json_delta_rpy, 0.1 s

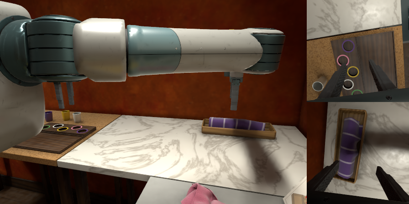R 699 -583 182, 24 0 -97, -97 -1 -24, 100. L 544 190 173, 0 0 -100, -100 0 0, 60. Base. Camera -255 -530 422, 92 31 -25, 31 -95 -4

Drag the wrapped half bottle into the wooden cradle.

{"done": true}
